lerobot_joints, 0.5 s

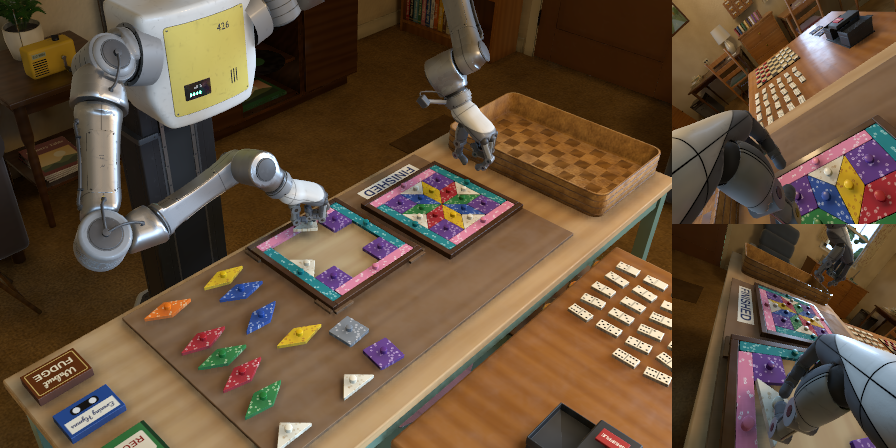R joints 41 40 -71 133 32 -61 40, 423 26 55, -8 12 -99, 50 86 7, 0, tips 18 40 122, 19 62 124, 7 48 73, -11 45 66. L joints 101 78 -122 104 -118 33 -109, 616 369 142, 0 -1 -100, -100 -9 0, 11, tips 17 -32 122, 18 -70 124, 7 -47 80, -11 -44 71. Torso joints 710. Base. Camera 1460 -905 1092, -57 56 -60, 70 71 0
{"right_j1.pos": 40.7, "right_j2.pos": 39.9, "right_j3.pos": -71.2, "right_j4.pos": 133.3, "right_j5.pos": 32.5, "right_j6.pos": -60.8, "right_j7.pos": 39.5, "right_grip.pos": 0, "right_thumb_x.pos": 17.9, "right_thumb_y.pos": 39.8, "right_thumb_z.pos": 122.2, "right_index_x.pos": 19.3, "right_index_y.pos": 61.6, "right_index_z.pos": 123.9, "right_middle_x.pos": 7.1, "right_middle_y.pos": 47.7, "right_middle_z.pos": 73.4, "right_ring_x.pos": -10.9, "right_ring_y.pos": 44.6, "right_ring_z.pos": 65.8, "left_j1.pos": 101.2, "left_j2.pos": 78.1, "left_j3.pos": -122.3, "left_j4.pos": 103.6, "left_j5.pos": -117.6, "left_j6.pos": 33.2, "left_j7.pos": -109.3, "left_grip.pos": 10, "left_thumb_x.pos": 16.6, "left_thumb_y.pos": -31.8, "left_thumb_z.pos": 122.4, "left_index_x.pos": 17.9, "left_index_y.pos": -70.0, "left_index_z.pos": 124.0, "left_middle_x.pos": 6.9, "left_middle_y.pos": -47.1, "left_middle_z.pos": 79.9, "left_ring_x.pos": -11.1, "left_ring_y.pos": -43.7, "left_ring_z.pos": 70.9, "t1.pos": 709.5, "forward.pos": 0.0, "left.pos": 0.0, "turn_left.pos": 0.0}

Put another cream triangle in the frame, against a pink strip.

{"right_j1.pos": 37.5, "right_j2.pos": 38.5, "right_j3.pos": -70.7, "right_j4.pos": 133.4, "right_j5.pos": 26.9, "right_j6.pos": -63.4, "right_j7.pos": 43.7, "right_grip.pos": 0, "right_thumb_x.pos": 17.8, "right_thumb_y.pos": 43.0, "right_thumb_z.pos": 121.1, "right_index_x.pos": 19.1, "right_index_y.pos": 58.5, "right_index_z.pos": 122.3, "right_middle_x.pos": 7.1, "right_middle_y.pos": 47.7, "right_middle_z.pos": 73.3, "right_ring_x.pos": -10.9, "right_ring_y.pos": 44.6, "right_ring_z.pos": 65.7, "left_j1.pos": 101.2, "left_j2.pos": 78.1, "left_j3.pos": -122.3, "left_j4.pos": 103.6, "left_j5.pos": -117.6, "left_j6.pos": 33.2, "left_j7.pos": -109.3, "left_grip.pos": 11, "left_thumb_x.pos": 16.9, "left_thumb_y.pos": -31.9, "left_thumb_z.pos": 122.4, "left_index_x.pos": 17.9, "left_index_y.pos": -69.6, "left_index_z.pos": 123.9, "left_middle_x.pos": 6.9, "left_middle_y.pos": -47.4, "left_middle_z.pos": 79.6, "left_ring_x.pos": -11.0, "left_ring_y.pos": -43.9, "left_ring_z.pos": 70.5, "t1.pos": 709.6, "forward.pos": 0.0, "left.pos": -0.1, "turn_left.pos": 0.0}
